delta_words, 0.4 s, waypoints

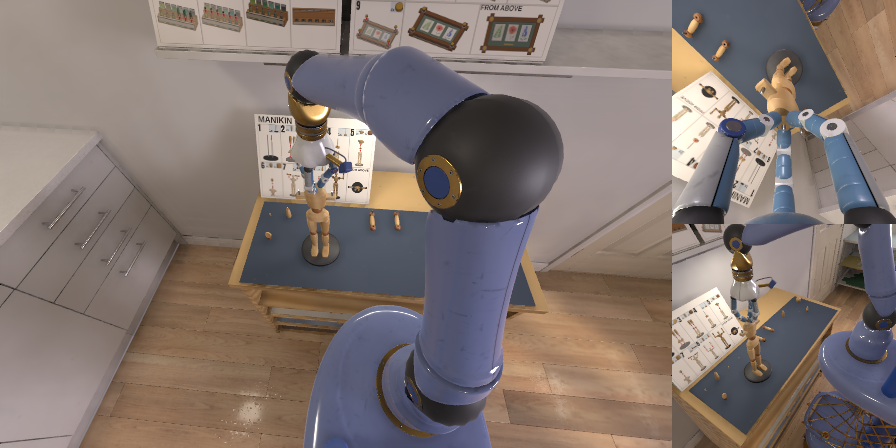R -50 462 438, -3 100 3, -95 -2 -30, 10, tips 0 -12 146, 11 6 146, -13 7 147. Base. Camera 789, 0 82 57, 100 0 0

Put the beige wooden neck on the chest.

R right 1 down 6 tipaway 0 close 10t500506497i495497497m508495496
